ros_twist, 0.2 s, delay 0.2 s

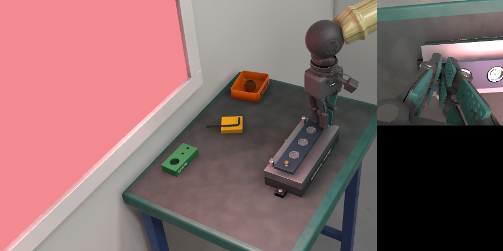R 703 -88 888, -1 0 -100, 17 99 0, 9. Camera 120 808 1746, 61 -49 -62, -69 -71 -13

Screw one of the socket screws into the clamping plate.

twist: {linear: {x: 0.022, y: 0.022, z: -0.001}, angular: {x: 0.00, y: 0.02, z: -2.12}}
gripper: {position: 0.000}
